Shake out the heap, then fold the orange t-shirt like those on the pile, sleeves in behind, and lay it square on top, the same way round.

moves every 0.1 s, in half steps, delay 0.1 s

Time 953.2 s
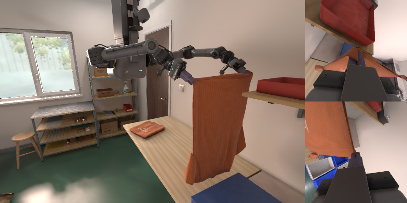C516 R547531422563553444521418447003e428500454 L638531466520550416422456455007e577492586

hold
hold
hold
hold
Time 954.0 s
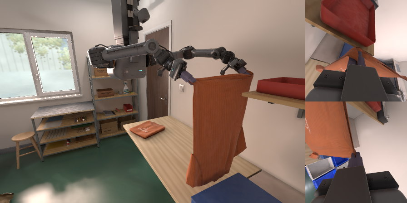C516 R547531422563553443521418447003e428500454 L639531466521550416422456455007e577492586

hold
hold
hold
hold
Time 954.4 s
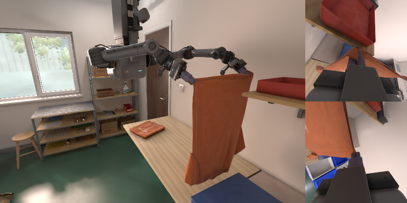C516 R547531422563553443521418447003e428500454 L639531466521550416422456455007e577492586

hold
hold
hold
hold
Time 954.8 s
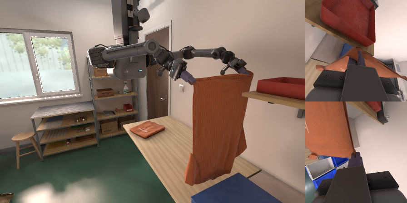C516 R547531422563553443521418447003e428500454 L639531466521550416422456455007e577492586

hold
hold
hold
hold
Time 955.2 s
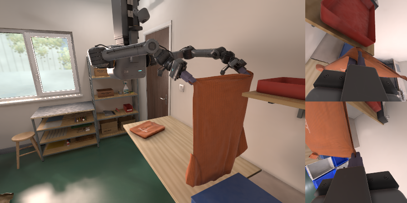C516 R547531422563553443521418447003e428500454 L639531466521550416422456455007e577492586

hold
hold
hold
hold
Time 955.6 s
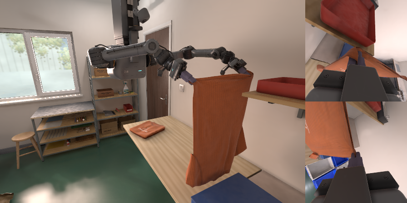C516 R547531422563553443521418447003e428500454 L639531466521550416422456455007e577492586

hold
hold
hold
hold
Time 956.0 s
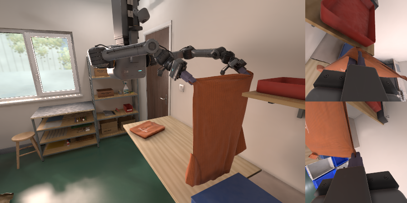C516 R547531422563553443521418447003e428500454 L639531466521550416422456455007e577492586

hold
hold
hold
hold
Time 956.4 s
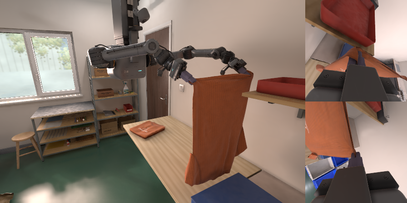C516 R547531422563553443521418447003e428500454 L639531466521550416422456455007e577492586

hold
hold
hold
hold
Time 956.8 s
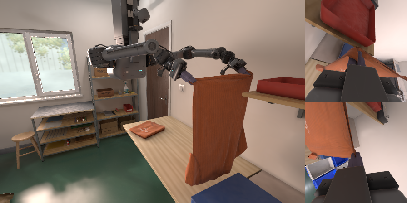C516 R547531422563553443521418447003e428500454 L639531466521550416422456455007e577492586

hold
R496510509 L496510509502500499500
R490524522503500501500 L490524522503500498500
R481540538 L484540538503500498500
R477550547503500501500 L478550549505502497500
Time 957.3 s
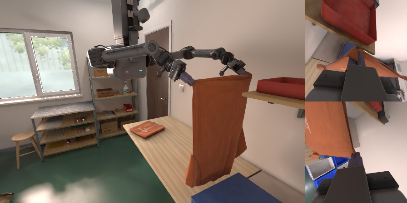C516 R546534424563553444521418446003e427501454 L638534468521551416422457454007e578492589

R473558552504500502500 L474558553506502499500e515504559
R474558553504500502500 L474558553506502499500
R473556552503500501500e486518499 L476556552506504499500
R474558553503500501500 L476558552508504498500
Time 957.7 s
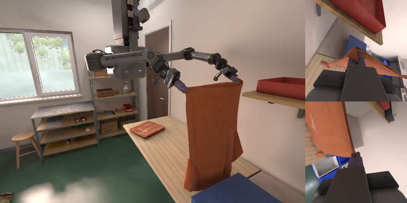C516 R541545435563555445522420444003e424507453 L632545479521554418421460454007e582494602

R476556552504500502500 L474558553508502498500
R475556551504500502500 L474556553506502499500
R475556551503500501500 L476556552506502499500
R473558552503500501500 L476558552506502499500
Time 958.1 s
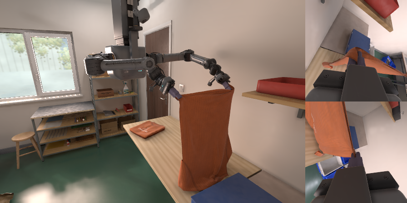C516 R535558447562557446523421443003e422512453 L627558491520558421419464453007e583498613

R474556553506500501500 L474558553506502499500e500508538
R474556553 L474558553508502498500
R476556552504500502500 L476556552508502498500
R474558553504500502500e504528507 L475558555506502499500
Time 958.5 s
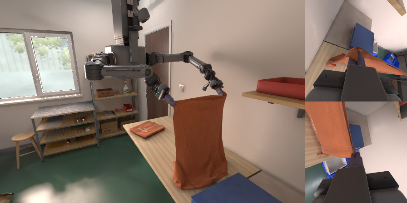C516 R530570458562559448523423441003e420519453 L621571503520561423418467453007e583500622

R474556553e504526507 L477556554506502499500
R473558552503500501500e501530509 L476556552506502499500
R474556553504500502500e504532507 L475556551506504499500
R476556552504500502500e507528507 L474558553506504499500e491526536
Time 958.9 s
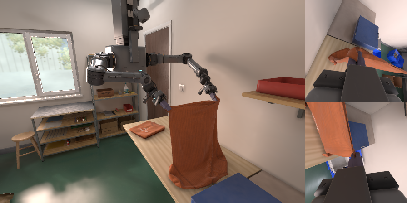C516 R524583470561561449524425439003e421525455 L615583514519565426417470453007e582504630

R476556552504500502500e509524506 L477556554508502498500
R473558552504500502500e509520506 L475558555508502498500
R473556552503500501500 L475556551506502499500
R475554551503500501500 L476556552506502499500
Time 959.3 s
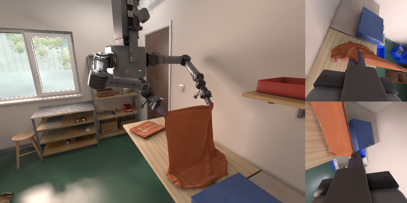C516 R518596481560563451525427437003e423531457 L610596526518568429416474453007e580508637

R480542540503500501500 L480542540e491518524
R486530527503500501500 L489528528503500498500e493516519
R494516513 L494514513
hold
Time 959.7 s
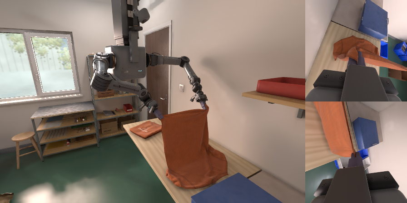C516 R514605490560564452526428436003e427533458 L605606535518570431415476453007e579512642

hold
hold
hold
hold
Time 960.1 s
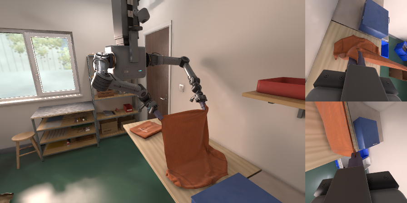C516 R514606491560564452526428435003e427533459 L605606536518571432415476453007e579512643

hold
hold
hold
hold
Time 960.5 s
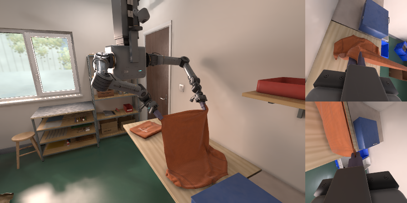C516 R514606491560564452526428435003e427533459 L605606536518571432415476453007e579512643

hold
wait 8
R499500498 L502500499 B499500500
R501500497 L502500496 B498500500
R501500494 L503500493 B497501500
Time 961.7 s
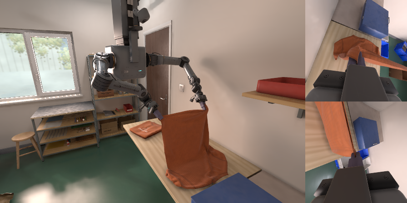C516 R514606491560564452526428435003e427532459 L605606536518571432415476453007e579512643

R505500492 L505500492 B496501500
R505500490 L505500492 B495501500
R503500489 L503500489 B494502501
R504498488 L506500487 B493502501
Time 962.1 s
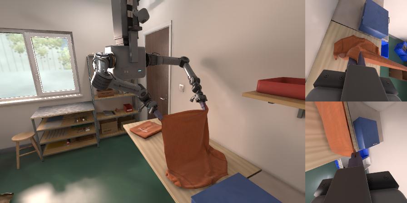C516 R514606491560564452526428435003e427531460 L605606535518571432415476453007e578512643

R508500486 L509500485 B493502500
R507500481 L508500483 B492502500
R509500480 L509498480 B490503500
R509500480 L510500482 B489503500
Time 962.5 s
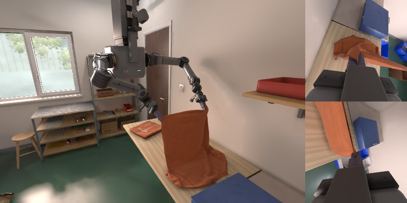C516 R514606490560564452526428436003e426529462 L605606535518571432415476453007e578513642

R509500480 L511500479 B489503500
R509500476e504480495 L510498475 B488503501
R510500475 L510500475 B487503501
R511498477 L510502475 B487503501
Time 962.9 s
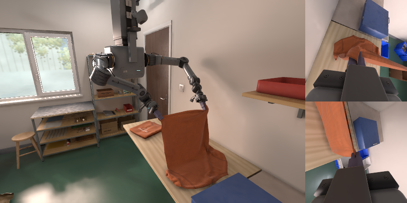C516 R514606490560564452526428436003e424525466 L605606535518571432415476453007e577513643

R511500472 L512500474 B486504500
R513498471 L516498472 B486504500
R511500472 L516500472 B485504500
R512500469 L513500468500502500500 B485504501
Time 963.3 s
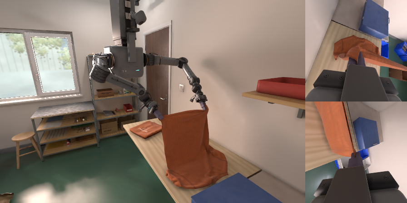C516 R514606491560564452526428436003e421522471 L605606535518571432415476453007e575514643

R514500470e503486498 L512500469 B484504501
R514500470e503486498 L514498470 B484504501
R513500468e502490499 L515498467 B484504500
R513500468e499492498 L515500467e503500463 B484504500
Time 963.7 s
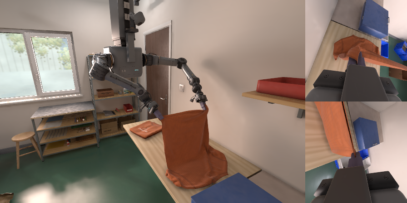C516 R514606490560564452526428436003e419520477 L605606535518571432415476453007e572515643

R513498468e500494500 L515500467 B483504500
R513498468e500494500 L516498469 B483505501
R513500468e503494501 L514500470 B484505501
R514500470 L514500470 B484504501
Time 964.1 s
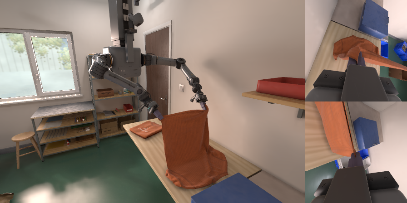C516 R514606490560564452526428436003e416518484 L605606535518571431415476453007e569515641

R513500468 L513500468 B484504500
R513500471 L512500469 B484504500
R514498473 L514498470 B485504501
R513498471500502500500 L516498472 B485504501
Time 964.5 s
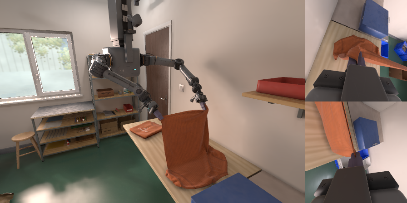C516 R514606490560565453526428436003e413518490 L605606535518571432415476453007e565517641

R511500472 L514500473 B486504500
R510500475 L512500474 B486504500
R512498474e506496501 L512500474 B487503501
R511500477e508494502 L512500474 B487503501
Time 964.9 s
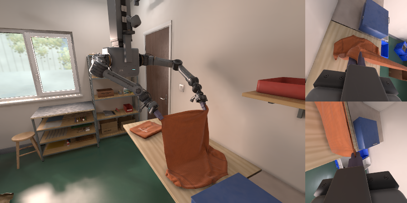C516 R514606490560564452526428436003e411518496 L606606535518571432415476453007e561519640

R509500476 L510498475 B488503500
R508500479 L511498479 B489503500
R509498480 L509500480 B490503500
R509498480 L510500482 B490503500
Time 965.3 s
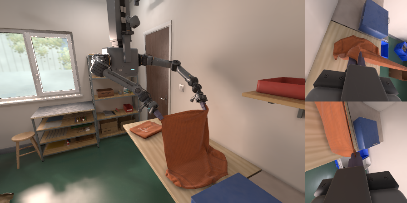C516 R514606490560565452526428436003e410517501 L606606535518571432415476453007e557521639

R507500484 L507500484 B491502500
R506500487 L505500485 B492502501
R506500487 L508500486 B493502501
R505500490 L508500490 B494501500
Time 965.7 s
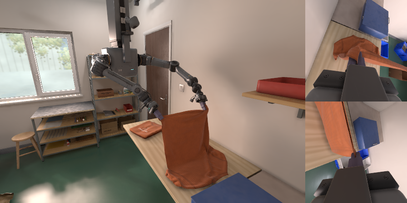C516 R514606490560565452526428436003e409517505 L605606535518571432415476453007e553522638

R504500491 L504500491 B496501500
R502498492 L502498492 B497501500
R504498495 L504498495 B497501500
L503500498
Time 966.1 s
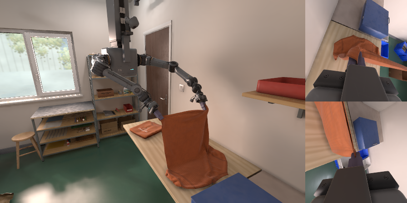C516 R514606490560564452526428436003e409518508 L606606535518571432415476453007e551523637

hold
hold
hold
hold
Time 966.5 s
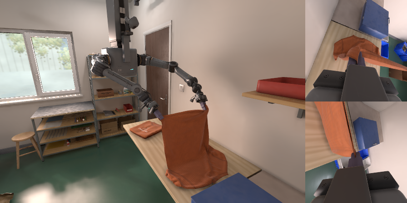C516 R514606490560564452526428436003e409518508 L606606535518571432415476453007e550523637

hold
hold
hold
L500498500
R500498500
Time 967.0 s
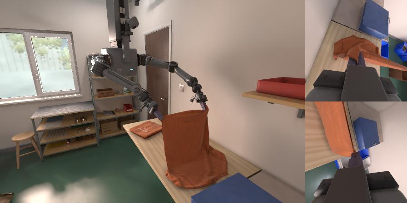C516 R514606490560564452526428436003e409518508 L606606535518571432415476453007e550523637

Re496504498 Le503502505
Re495510496 Le507506507
Re492512495 L500498500e509508511
Re492512495 Le509508511
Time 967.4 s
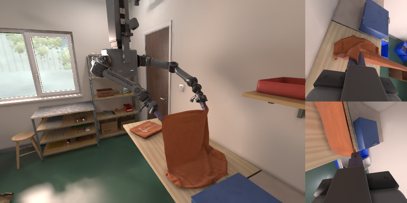C516 R514606490560564452526428436003e408519508 L606606535518571432415476453007e551524638

Re492516495 Le509510511
Re492518495 Le507512512
Re492518495 Le507514512
Re492518495 Le507516512
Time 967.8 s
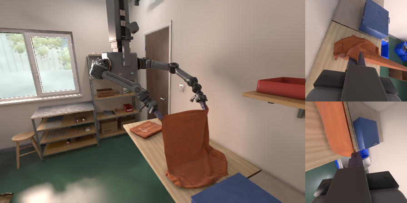C516 R514605490560564452526428436003e407522507 L605606535518571432415476453007e553526640

Re491522496 Le507518512
Re491520496 Le506516510
Re493518497 Le505516509
Re494518499 Le504514507
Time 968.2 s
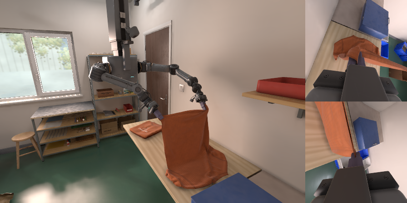C516 R514605490560564452526428436003e405527506 L605606535518571432415476453007e554530643

Re496516498 L500500500e503514505
R500500500e497514499 Le502512503
Re497512499 Le502508503
R500502500 L500502500
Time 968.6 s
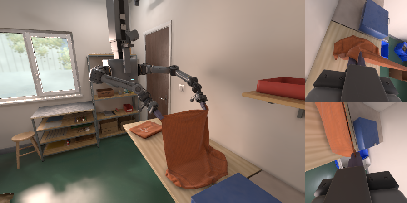C516 R514605490560564452526428436003e404530505 L605606535518571432415476453007e555533644

hold
hold
hold
hold
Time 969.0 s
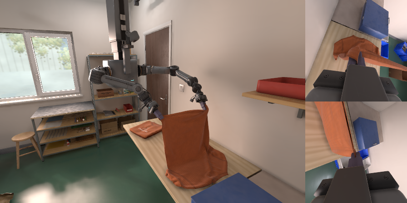C516 R514605490560564452526428436003e404531505 L605606535518571432415476453007e555534644

hold
hold
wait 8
R495510510 L497510511501500502500
R488522522 L489522523
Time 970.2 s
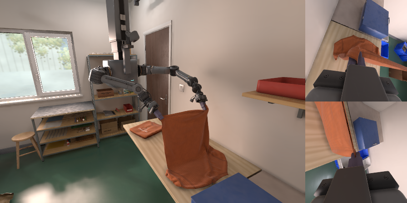C516 R514606490560564452526428436003e404531505 L605606535518571432415476453007e555534644

R481538538499502503500 L480536540505502504500
R475548548500502504500 L474546549506502506500
R473552552 L474552553505502509500
R471554553499500503500e508522505 L472554554505502509500
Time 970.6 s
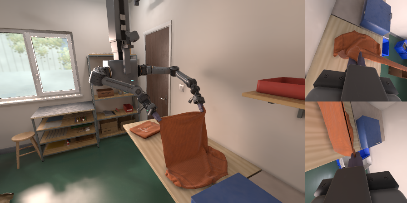C516 R510613498558565452527428436003e404535505 L602613543516573433415475453007e556536651

R473554552500502504500 L474554553506502506500
R475552551 L474554553506502506500
R473554552 L474554553505502509500
R472556550499502503500 L474556553505502509500e501508528
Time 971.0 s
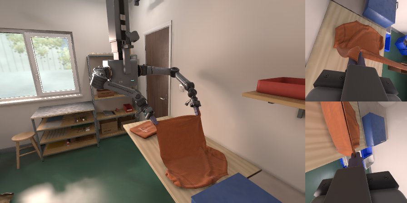C516 R505624509556567451528429435003e406541506 L596625554510576436416472453007e557539660

R475554551500502504500 L474554553507502507500e499510529
R476554550500500504500 L475554551506502506500e500516526
R474556549500500504500 L474556553506502506500e500518523
R474556549 L473556552505502509500e497516523
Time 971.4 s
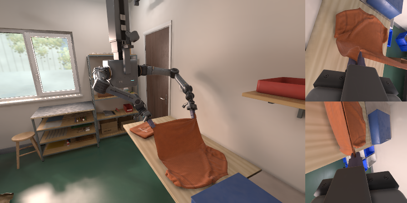C516 R499637520554568451529430435003e408548508 L590637566505580440417469453007e558542666

R474556549499502503500 L476556552505502509500
R474556549499502503500 L475556551506502506500
R474556549500502504500e520538521 L475556551506502506500
R475556548 L474556549504504507500
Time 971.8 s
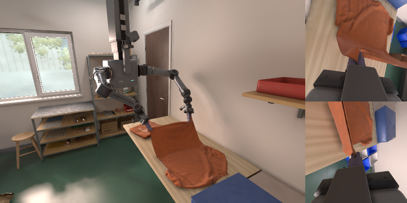C516 R493649531552569450530430435003e412557512 L584650577500582443418467453007e557546671

R477558547500500504500 L475556548504506507500
R475558548501502506500 L476558550504506507500
R475558548501502506500 L475558548504506507500
R475558548 L476558550504506507500
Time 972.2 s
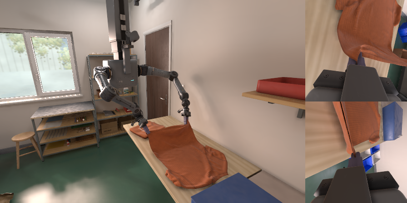C516 R488662542549571450532431435003e416566518 L578662588493584446418464455007e556551674

R477558547500500504500 L475558548504506507500e497524495
R476560545501502506500 L475558548504506507500
R476560545e517540539 L476558545504506507500
R478556544500500504500e520534540 L476558545504506507500
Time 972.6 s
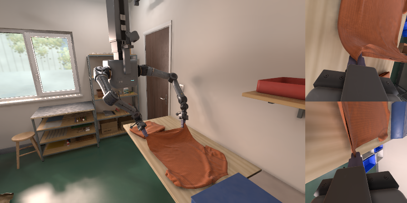C516 R482675552546573450534433434003e419576525 L573675599486585449418461458007e554556674

R481544535500500504500 L483546537503506505500
R487532524 L488532526503504505500
R495516510 L495516510
R499504503
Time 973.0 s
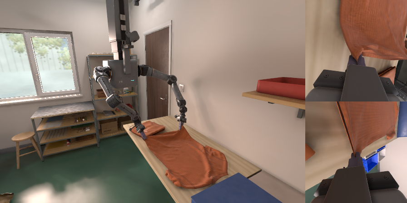C516 R478685560544574449535434434003e422582532 L569686607480585452419458460007e552562673

hold
hold
hold
hold
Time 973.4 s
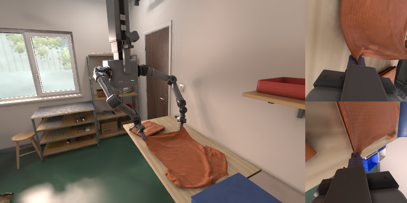C516 R478685560544574450535434434003e422582532 L569686607480585452419458460007e552563673

R500500500
hold
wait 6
R498508504505500504500 L499506503497500502500
R496516505509502506500 L498512504496500505500
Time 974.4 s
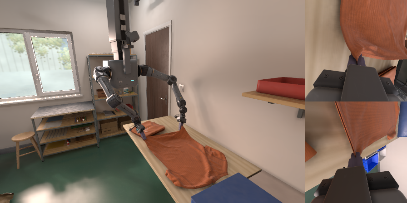C516 R478685560544574450535434433003e422582532 L569686607480585452419458460007e552563673

R494524509511504510500 L495520508494500506500
R496530512516504514500 L494524506493498507500
R494536513518504515500 L494528509494498509500
R491534512517504513500 L497528507494498509500
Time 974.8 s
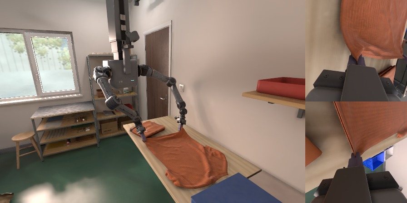C516 R477691562536583456539444426003e418586533 L568691609476582448421452461007e550568672

R495526510513504511500 L496522505493500507500
R497518507510502508500 L497516507496500505500
R499508506
R498502501501500502500 L500502500498500501500
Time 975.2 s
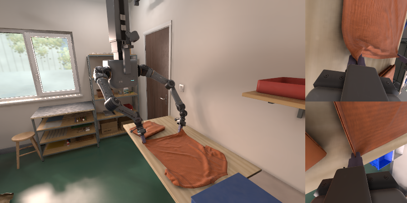C516 R476697564529588463540454421003e416589535 L567695610472579445424447463007e547574671

hold
hold
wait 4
R501500502500500500530 L500500500500500500529
hold
